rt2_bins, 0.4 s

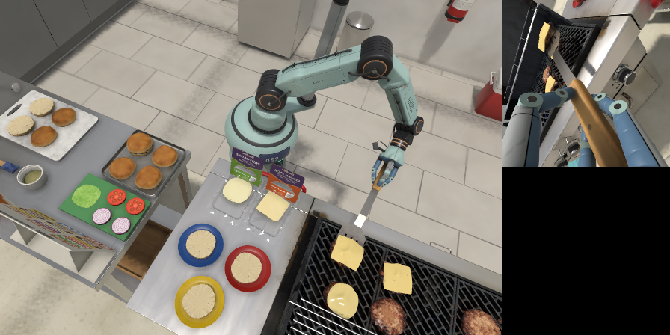R 413 273 91, 54 -67 -51, -35 38 -86, 13, tips 0 -28 145, 4 7 146, -5 6 146. Base. Camera 790 -442 1121, -49 24 -84, 35 93 5

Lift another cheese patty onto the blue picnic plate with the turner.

0 133 95 142 129 128 85 175 128 128 128 128 128 128 128 128 128 128 128 128
